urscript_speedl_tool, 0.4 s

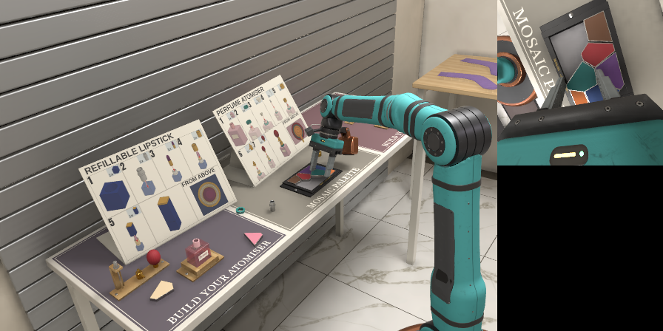R 172 788 1382, -29 92 -25, -65 1 76, 57. Camera 1701, -5 47 88, 100 10 0

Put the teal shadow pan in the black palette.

speedl(in_tool([-0.004, 0.001, 0.001, 0.00, 0.00, 0.00]), a=5)
rq_move(141)
